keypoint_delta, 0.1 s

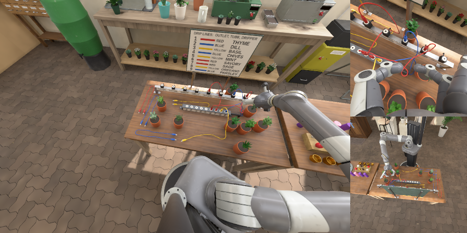R 516 648 496, -8 77 63, 98 -7 21, 25, tips 0 -25 158, 30 125 157, 0 23 160, -30 122 159. Base. Head 35 61. Camera 856, 0 87 49, 100 0 0

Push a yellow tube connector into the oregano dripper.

R453489492523515485516516475t500500500i500500500m500500500r500503497 B500500500
